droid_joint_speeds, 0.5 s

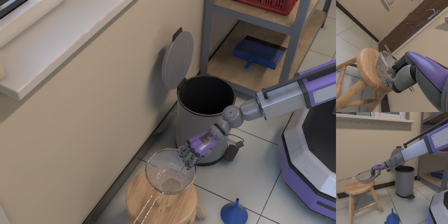R joints 54 67 125 -103 25 82, 553 -521 364, 36 -28 -89, 85 -28 44, 10, tips 15 32 122, 21 60 122, 4 54 123, -12 52 119, -28 62 108. Torso joints 236. Camera 1392 -156 1606, -60 -33 -73, -49 87 1

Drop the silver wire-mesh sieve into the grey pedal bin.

[0.00, 0.00, 0.000, 0.00, 0.00, 0.00, 0.97, 0.000, 0.013, 0.000, 0.000, 0.009, 0.002, 0.000, -0.003, 0.000, 0.000, 0.000, 0.000, 0.001, -0.012, -0.002, 0.000]
